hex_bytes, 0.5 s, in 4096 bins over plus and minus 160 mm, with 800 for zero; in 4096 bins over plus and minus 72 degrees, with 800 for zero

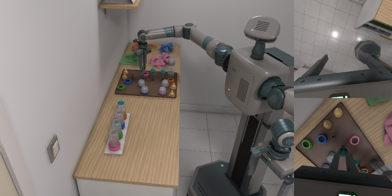R -25 993 1863, 0 100 0, 81 0 58, 22. L 434 819 626, 0 100 0, -35 0 94, 128. Base. Camera 1111, 0 57 82, 100 -1 0

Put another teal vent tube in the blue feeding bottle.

58852F42B800800800DAD7FF8037FE800800800000800800800
